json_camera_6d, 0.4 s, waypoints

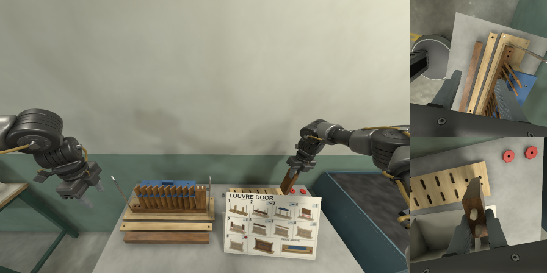R 473 208 728, 0 83 56, 100 -1 1, 22. L -392 214 487, 0 83 56, -2 -56 83, 52. Base. Camera 835, 0 -83 -56
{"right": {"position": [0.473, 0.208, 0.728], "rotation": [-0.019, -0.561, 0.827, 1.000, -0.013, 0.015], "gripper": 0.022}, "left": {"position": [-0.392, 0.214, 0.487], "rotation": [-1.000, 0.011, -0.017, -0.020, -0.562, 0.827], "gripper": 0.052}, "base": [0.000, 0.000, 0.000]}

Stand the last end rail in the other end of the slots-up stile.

{"right": {"position": [0.377, 0.125, 0.611], "rotation": [-0.190, -0.550, 0.813, 0.982, -0.104, 0.159], "gripper": 0.000}, "left": {"position": [-0.393, 0.214, 0.487], "rotation": [-1.000, 0.011, -0.016, -0.020, -0.563, 0.826], "gripper": 0.052}, "base": [0.000, 0.000, 0.000]}
